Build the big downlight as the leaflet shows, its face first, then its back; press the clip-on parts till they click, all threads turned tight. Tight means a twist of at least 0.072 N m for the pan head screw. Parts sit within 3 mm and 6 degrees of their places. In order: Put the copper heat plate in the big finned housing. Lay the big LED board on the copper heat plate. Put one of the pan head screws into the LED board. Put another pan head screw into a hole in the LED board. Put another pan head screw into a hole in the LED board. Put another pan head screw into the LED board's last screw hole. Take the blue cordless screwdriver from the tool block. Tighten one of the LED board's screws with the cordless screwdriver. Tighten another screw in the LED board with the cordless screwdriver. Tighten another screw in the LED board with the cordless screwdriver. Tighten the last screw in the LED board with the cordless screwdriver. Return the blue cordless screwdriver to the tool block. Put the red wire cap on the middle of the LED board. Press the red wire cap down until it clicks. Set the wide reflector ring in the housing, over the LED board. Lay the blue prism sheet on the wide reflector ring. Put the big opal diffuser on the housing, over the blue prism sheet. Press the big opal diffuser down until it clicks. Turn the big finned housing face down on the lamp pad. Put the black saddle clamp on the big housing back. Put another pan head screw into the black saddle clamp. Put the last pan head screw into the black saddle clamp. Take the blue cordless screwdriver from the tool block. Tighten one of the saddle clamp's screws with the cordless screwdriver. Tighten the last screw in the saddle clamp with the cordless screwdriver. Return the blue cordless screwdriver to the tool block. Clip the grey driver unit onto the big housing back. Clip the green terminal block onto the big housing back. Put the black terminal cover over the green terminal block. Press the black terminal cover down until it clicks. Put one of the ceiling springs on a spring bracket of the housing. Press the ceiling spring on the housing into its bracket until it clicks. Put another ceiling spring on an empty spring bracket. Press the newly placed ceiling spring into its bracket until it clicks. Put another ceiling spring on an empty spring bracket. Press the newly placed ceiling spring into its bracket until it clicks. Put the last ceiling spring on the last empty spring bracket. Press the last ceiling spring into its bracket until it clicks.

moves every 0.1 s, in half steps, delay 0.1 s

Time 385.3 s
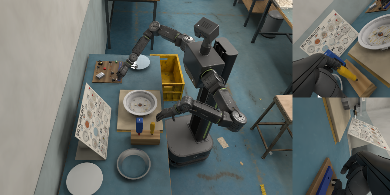C546 R458841626440580499489491401008t515525591i515555591m505536563r492534556l482533550e530764690 L542791484500600500599500485081t513510603i518411604m503410605r489410602l476412586e635764463

R499496501497496452500e486506483 Le500498500
R499498501497496452500
R500500503499496453500e480522475
R500498503497496458500
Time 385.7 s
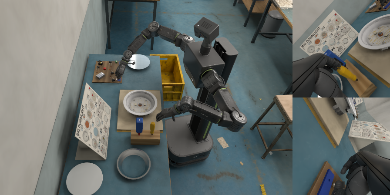C546 R458841626465594496490492401008t515525591i515555591m505536563r492534556l482533550e527766687 L542791484500600500599500485081t513510603i518411604m503410605r489410602l476412586e635764463

R501500501499498465500
R501498501499498476500
R500498500500500486500
R501498501
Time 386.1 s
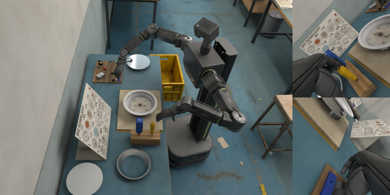C546 R458842626481598495490493401008t515525591i515555591m505536563r492534556l482533550e525767683 L542791484500600500599500484081t513510603i518411604m503410605r489410602l476412586e635764463

hold
hold
R493502507500498494500
R484506513499498487500e490524479
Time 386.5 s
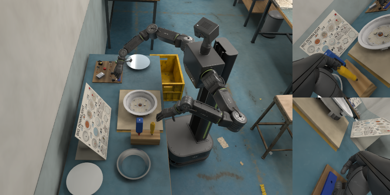C546 R458842626483598495489493401008t515525591i515555591m505536563r492534556l482533550e524768683 L542791484500600500599500485081t513510603i518411604m503410605r489410602l476412586e635764463

R480510517497498483500e483532469
R477512520499500482500e484532465
R477512520499498482500e482534456
R480510520499498482500
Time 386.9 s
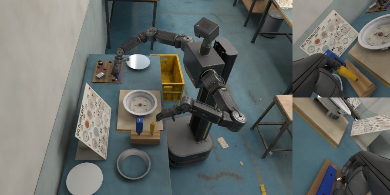C546 R454844629493600494490493401008t515525591i515555591m505536563r492534556l482533550e522773677 L542791484500600500599500485081t513510603i518411604m503410605r489410602l476412586e635764463

R487506513499500487500
hold
hold
hold
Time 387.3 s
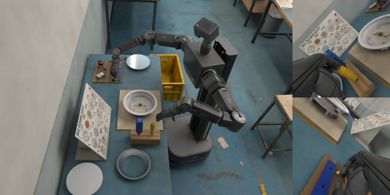C546 R453845630499600493489493401008t515525591i515555591m505536563r492534556l482533550e520776673 L542791484500600500599500484081t513510603i518411604m503410605r489410602l476412586e636764463

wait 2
R501500490500494500500t500501500i500499500
R501500479500488500500t500502499m500500498r500500499l501500499
R501502470500486500500t500501500m500501500r499500500l501500500
R500504472500486500500t500501500i500499500m500500499r500500499l500500499
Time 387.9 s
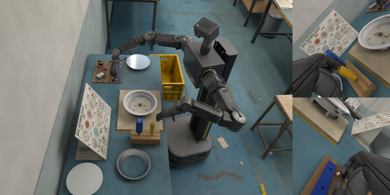C546 R453845628499600493493493400007t515526590i515554591m505536562r492534555l482533550e519776670 L542791484500600500599500485081t513510603i518411604m503410605r489410602l476412586e635764463

R500508480t500501500m500500499r500500498l500500499e496520473
R501512490m500500498l500500498
R503514497m500500498r500500498
R501510501t500499500i500499500m500500502r500500502l500500501
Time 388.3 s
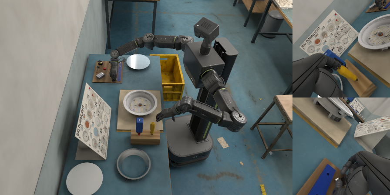C546 R453847625500600493498493400006t515527590i515553591m505537560r492534554l482533548e518779666 L542791484500600500599500485081t513510603i518411604m503410605r489410602l476412586e636764463

Rt500500499i500498500m500500501r500500501l500500501
R503502500m500501500r499500500
Rt500500501i500499500m500500501r500500501l500500501
Rt500500501i500501500
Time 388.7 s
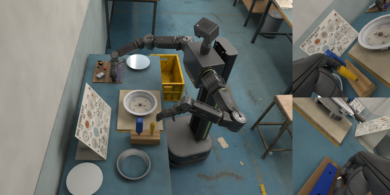C546 R453848625500600493498493400005t515526590i515552592m505537561r492534555l482533549e518780666 L542791484500600500599500485081t513510603i518411604m503410605r489410602l476412586e636764463

Ri500501500
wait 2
R503498503
Rt500505500i501495500
hold
Ri500495500
Rt500503500i500495500
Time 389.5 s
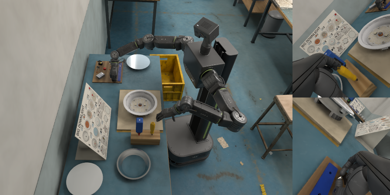C546 R453848625500600493498493400000t515530591i516549592m505536562r492534555l482533550e518780666 L542791484500600500599500484081t513510603i518411604m503410605r489410602l476412586e636764463

Ri500495500
Rt500498500i500499500
Rt500501498i500498498m500500499r500500499l501500499
Rt500502498m500500497r500500497l501500498
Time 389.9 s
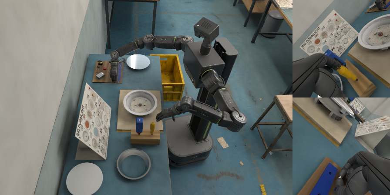C546 R453848625500600493498493400000t515530591i516546592m505536562r492534555l482533550e518780666 L542791484500600500599500485081t513510603i518411604m503410605r489410602l476412586e636764463

Rt500504498i501496498
Rt500503499m500500497l500500498
Rm500500497r500500498l500500498
R503496500r500500498
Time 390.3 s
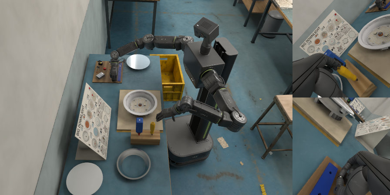C546 R453848625500600493498493400000t514532590i516544591m505536559r492534553l482533547e518780666 L542791484500600500599500484081t513510603i518411604m503410605r489410602l476412586e636764463

R503492500i500498499m500500498r500500498l500501498
R503488500r500501498
R501484501t501503499m500501499
R503482503
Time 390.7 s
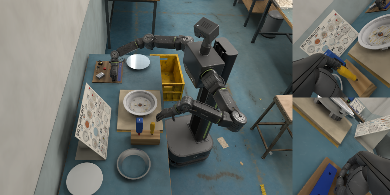C546 R453847625500600493498493400000t514531590i516544591m505537556r492534550l482534545e518779667 L542791484500600500599500484081t513510603i518411604m503410605r489410602l476412586e636764463

R503482503
R503488500
hold
hold
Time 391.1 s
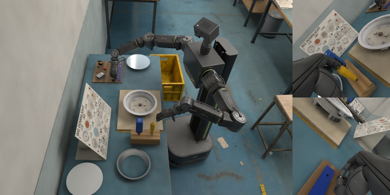C546 R453844625500600493498493400000t515532590i516545591m505537556r492535550l482534545e518778668 L542791484500600500599500485081t513510603i518411604m503410605r489410602l476412586e636764463

hold
R503498506501510510500
R504498513503522520500
R506496520501530527500
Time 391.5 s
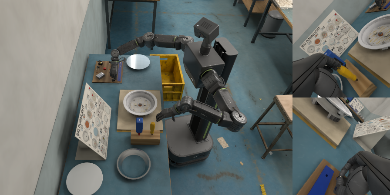C546 R452844626495600494493494400000t515532590i516545591m505537556r492535550l482534545e520777672 L542791484500600500599500484081t513510603i518411604m503410605r489410602l476412586e635764463

R509496523501534530500
R509496525504534530500
R510496527506534528500
R509494528507534530500
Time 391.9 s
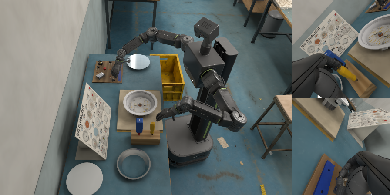C546 R453844630478598500475494403000t515532590i516545591m505537556r492535550l482534545e526773684 L542791485500600500599500484081t513510603i518411604m503410605r489410602l476412586e635764463

R509496531509534528500
R509496528509530525500
R510498524506524520500
R510498518506520517500
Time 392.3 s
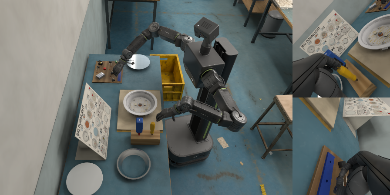C546 R453844636464593510458494409000t515532590i516545591m505537556r492535550l482534545e529764689 L542791484500600500599500485081t513510603i518411604m503410605r489410602l476412586e635764463

R511502517507520516500e520516520
R510502524510526518500e531544531
R506500531513532524500
R504498535516534527500
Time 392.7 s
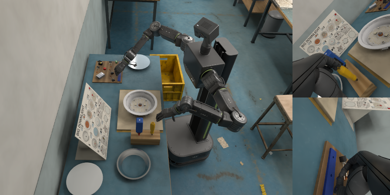C546 R455844639458588521447495415000t515532590i516545591m505537556r492535550l482534545e533769693 L542791484500600500599500484081t513510603i518411604m503410605r489410602l476412586e635764463

R503498534517536528500
R503498531518536527500
R504500530520536525500
R506502525521534524500
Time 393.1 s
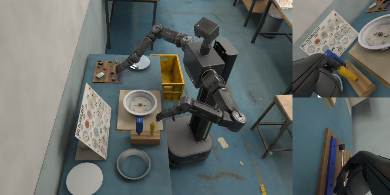C546 R455844645452578539431494428000t515532590i516545591m505537556r492535550l482534545e536775695 L542791484500600500599500484081t513510603i518411604m503410605r489410602l476412586e635764463

R506502523523534523500
R506502517524534521500
R504504513520528517500
R504506507513518510500
